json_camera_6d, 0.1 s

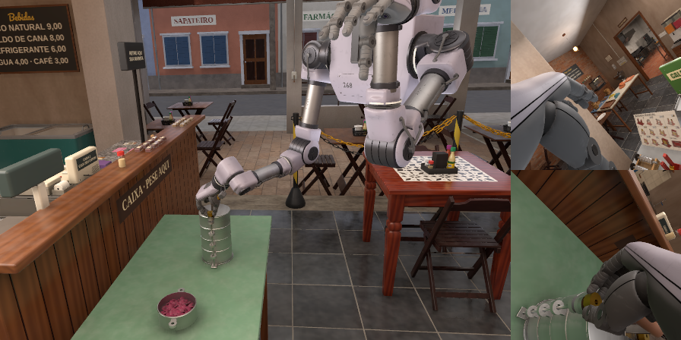R -170 159 1378, 11 81 58, -97 -5 25, 15, tips 15 32 124, 22 61 125, 5 63 125, -12 43 56, -28 40 51. L 151 -189 598, -38 92 -12, 64 35 68, 96, tips 15 12 123, 26 -105 124, 5 -106 125, -16 -106 122, -40 -102 103. Base. Camera 1601, -3 -95 -31
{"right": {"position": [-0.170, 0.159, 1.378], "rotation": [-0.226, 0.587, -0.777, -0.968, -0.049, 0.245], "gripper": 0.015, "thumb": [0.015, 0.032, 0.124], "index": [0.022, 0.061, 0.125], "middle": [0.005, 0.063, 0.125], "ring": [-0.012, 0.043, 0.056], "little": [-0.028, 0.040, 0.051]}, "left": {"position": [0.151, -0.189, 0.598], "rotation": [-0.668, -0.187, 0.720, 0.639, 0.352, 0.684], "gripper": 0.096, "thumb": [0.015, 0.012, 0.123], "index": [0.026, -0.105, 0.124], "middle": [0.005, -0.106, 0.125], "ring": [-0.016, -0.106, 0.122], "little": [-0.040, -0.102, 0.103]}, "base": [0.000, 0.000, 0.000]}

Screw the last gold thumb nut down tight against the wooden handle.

{"right": {"position": [-0.171, 0.160, 1.377], "rotation": [-0.436, 0.568, -0.698, -0.883, -0.120, 0.453], "gripper": 0.000, "thumb": [0.022, 0.065, 0.108], "index": [0.021, 0.046, 0.119], "middle": [0.005, 0.045, 0.116], "ring": [-0.012, 0.043, 0.056], "little": [-0.028, 0.040, 0.051]}, "left": {"position": [0.151, -0.189, 0.598], "rotation": [-0.668, -0.187, 0.720, 0.639, 0.351, 0.684], "gripper": 0.096, "thumb": [0.015, 0.012, 0.123], "index": [0.026, -0.105, 0.124], "middle": [0.005, -0.106, 0.125], "ring": [-0.016, -0.106, 0.122], "little": [-0.040, -0.102, 0.103]}, "base": [0.000, 0.000, 0.000]}
